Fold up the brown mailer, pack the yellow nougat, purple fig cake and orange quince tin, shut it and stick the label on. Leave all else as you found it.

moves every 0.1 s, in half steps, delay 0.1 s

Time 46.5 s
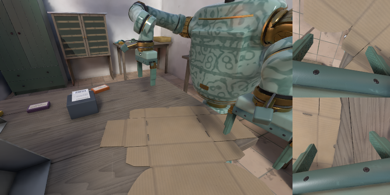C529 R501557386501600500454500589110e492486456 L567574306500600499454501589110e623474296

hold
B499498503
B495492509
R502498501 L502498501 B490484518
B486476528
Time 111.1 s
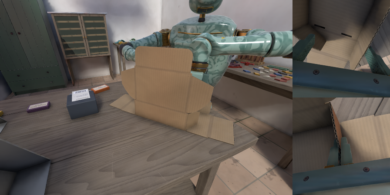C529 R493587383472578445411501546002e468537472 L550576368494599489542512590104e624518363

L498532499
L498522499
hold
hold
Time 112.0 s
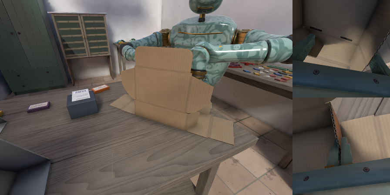C529 R493587383472578445411501546002e468537472 L550583368495599488543513590104e623522363

hold
hold
L497508500
L497514500
L498512499
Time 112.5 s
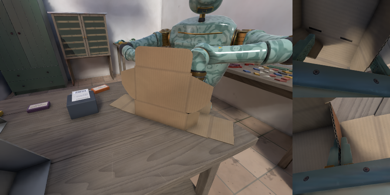C529 R493587383472578445411501546002e468537472 L549584368495599488543513590104e623523363

hold
L500502500
hold
hold
hold
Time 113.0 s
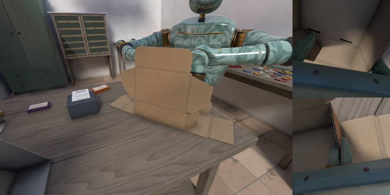C529 R493587383472578445411501546002e468537472 L549586368495599488543513590104e623524363

L498508499
L498514499
L500512500
hold
hold
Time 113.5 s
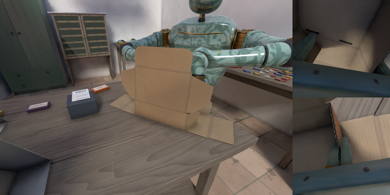C529 R493587383472578445411501546002e468537472 L550588368495599488543513590104e623525363

hold
L499472502
L502440504
L504420508
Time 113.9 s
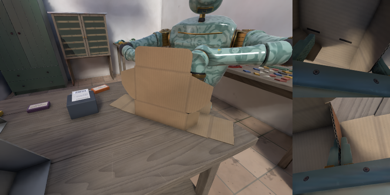C529 R493587383472578444411501546002e467537472 L550582369495599488543513590104e624521363

L505418507502496504460
L511436493506480518460
L518462476511464534460
L520482462512454543460
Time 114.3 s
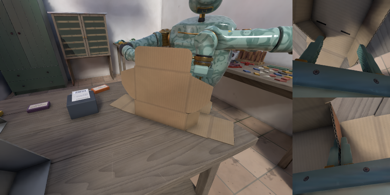C529 R493587383472578445411501546002e468537472 L552568367483598490528514595062e633516362

L516492454513452545460
L511496450513452545467
L512496449513454545500
L511498447513454545500
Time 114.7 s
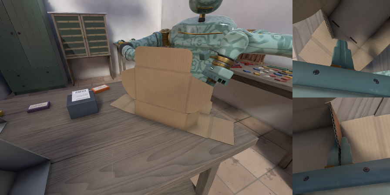C529 R493587383472578445411501546002e468537472 L555567358458590488493510599000e648521363

L508502448511456544500
L501516453507468531500
L494530459505482517500
L485540468
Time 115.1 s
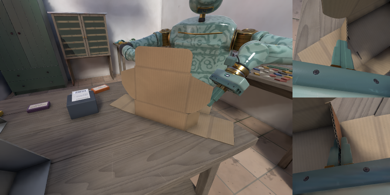C529 R493587383472578445411501546002e468537472 L556570347440577480465497594000e661529366

L483546476
L484550488499500502500
L489548494
L494532498
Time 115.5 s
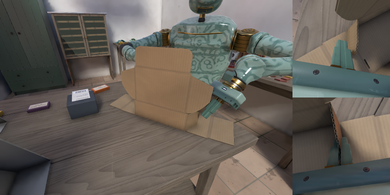C529 R493587383472578445411501546002e468537472 L553580343439576480464496593000e658534366

hold
hold
hold
L493502522507472491500
L486502540515442481500
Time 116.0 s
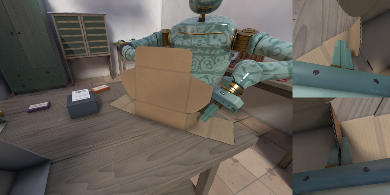C529 R493587383472578445411501546002e467537472 L553582344440577479462496592000e656535366

L480502542518428481500
L476502537520426485500
L470502532519440489500
L465502528512460494500
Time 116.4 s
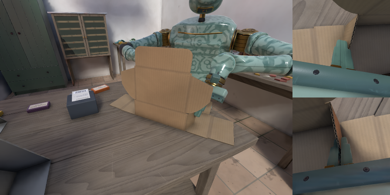C529 R493587383472578445411501546002e468537472 L549582353464587465422492562000e638532362

L460502525505480497500
L457502522e449490501
L455502513503500500500
L458500502
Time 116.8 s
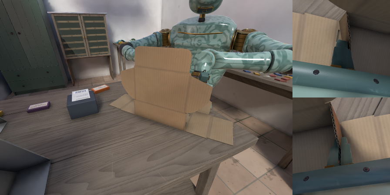C529 R493587383472579445412501547002e467537472 L541582357470589464414492550000e626530363

L460498496
L466498491
L471500488
L479500488
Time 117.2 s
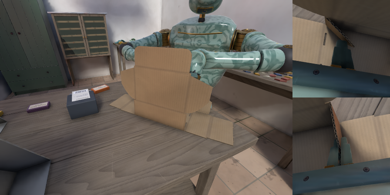C529 R493587383472579445412501547002e467537472 L533582356471589465414491550000e620531364

L488500493
hold
hold
hold
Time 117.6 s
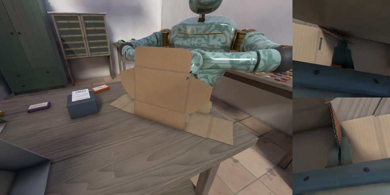C529 R493587383472579445412501547002e467537472 L531582355470589465414491551000e618531364

L524502508499500502500
L549502515
L561502507
L559502493500502500500
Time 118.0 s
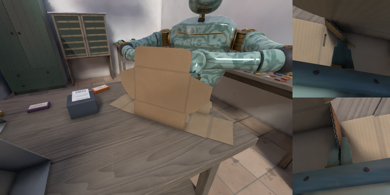C529 R493587383472579445411501547002e467537472 L537582357469588465414491551000e627531363

L556500480497512500500
L552496472494520501500
L539482482494522498500
L523464500496524492510
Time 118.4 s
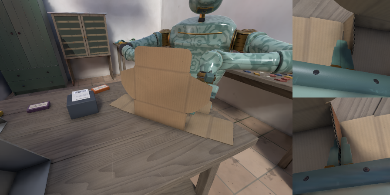C529 R493587383472579445411501547002e467537472 L549581353465587465420492559000e640531362

L516456512494538482500
L516458518493554474533
L515464527492562471500
L512472537493564469539
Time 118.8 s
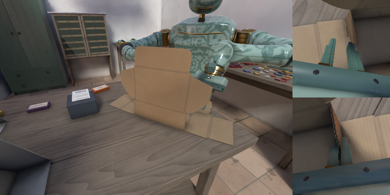C529 R493587383472579445412501547002e467537472 L553572356467590472443505582043e642525362

L510482546493562469500
L509488550493562469537
L508492552493564469500
L506496551493564469500
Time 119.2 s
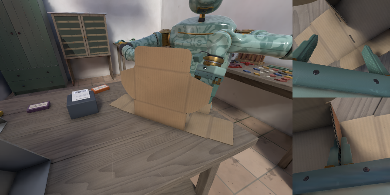C529 R493587383472579445412501547002e467537472 L555569365475595479482516597108e639521362

L503508548493562469500
L499520540492560471500
L495536526493544479500
L490542513497526488500
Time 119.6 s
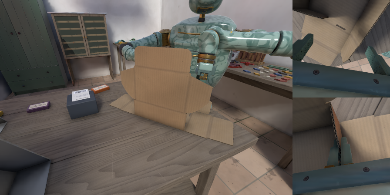C529 R493587383472579445412501547002e467537472 L555571376489598482536521591110e629520362

L492528504
L497510500501502498500
L500502500500500500500
hold
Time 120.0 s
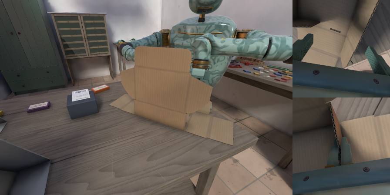C529 R493587383472579445412501547002e467537472 L554576377491598482544520588110e627522362

L497500498
L491498485503500500500
L484498475504500498496
L482500471507500498500
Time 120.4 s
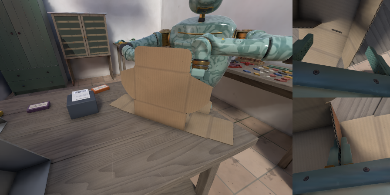C529 R493587383472579445412501547002e467537472 L553575374492598484544518588106e626522362

L481498472507500498497
L482498471505500497500
L483500474504500498500
L488510480
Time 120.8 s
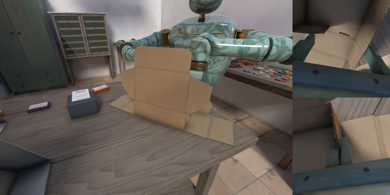C529 R493587383472579445412501547002e467537472 L549575368494599489544513589104e623523363

L493522492500498500500
L498534499
L498532499
L500530500
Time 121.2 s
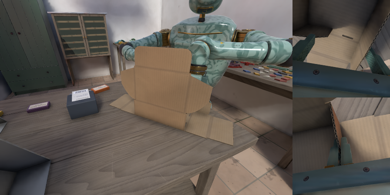C529 R493587383472579445411501547002e468537472 L548578367493599487543515589103e623525363

hold
hold
hold
hold
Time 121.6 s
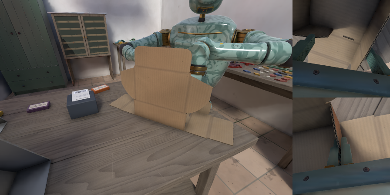C529 R493587383472578445412501547002e468537472 L548579367492598484543518589104e623526363

R500508503
R500502503504500498528
R500500503
hold
hold
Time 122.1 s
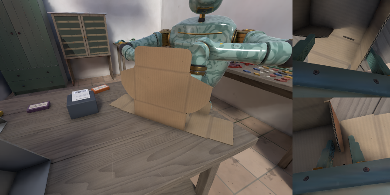C529 R493587384472579446412501547030e467537472 L548579367492598484543518589103e623526363

R501500496506500499500
R515492481522502492500e519470459
R533480467536504483500
R541482464527502485500 L503524500
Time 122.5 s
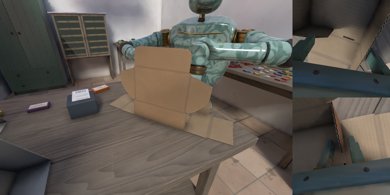C529 R495585381475585454412500547030e471531464 L548579367492598484543518589104e623526363

R539492467511500493500
R537500466
R534498463
R527498463
